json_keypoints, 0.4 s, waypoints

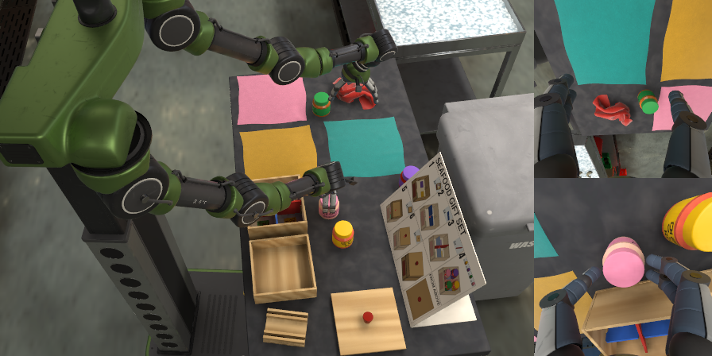R 463 202 77, 0 0 -100, -1 -100 0, 63, tips 0 -41 145, 12 40 146, -12 40 146. L 540 520 210, 0 0 -100, -100 0 0, 126, tips 0 75 145, 12 -74 147, -12 -74 147. Base. Camera 429 -766 1566, -9 57 -81, 100 7 -7
{"right": {"points": [462.8, 202.1, 196.7, 463.2, 244.0, 76.8, 462.3, 160.6, 76.7], "thumb": [0.0, -40.7, 145.2], "index": [11.5, 39.8, 146.2], "middle": [-11.5, 39.8, 146.3]}, "left": {"points": [540.8, 520.2, 330.5, 467.4, 520.0, 210.7, 613.5, 520.0, 210.3], "thumb": [0.0, 75.2, 145.4], "index": [11.5, -74.1, 146.5], "middle": [-11.5, -74.1, 146.5]}, "base": [0.0, 0.0, 0.000]}

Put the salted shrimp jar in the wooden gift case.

{"right": {"points": [462.7, 201.6, 197.3, 463.1, 240.4, 77.4, 462.3, 163.3, 77.3], "thumb": [0.0, -35.7, 145.2], "index": [11.5, 34.8, 146.2], "middle": [-11.5, 34.8, 146.3]}, "left": {"points": [541.0, 520.0, 330.5, 467.5, 519.9, 210.7, 613.6, 519.9, 210.3]}, "base": [0.0, 0.3, 0.001]}
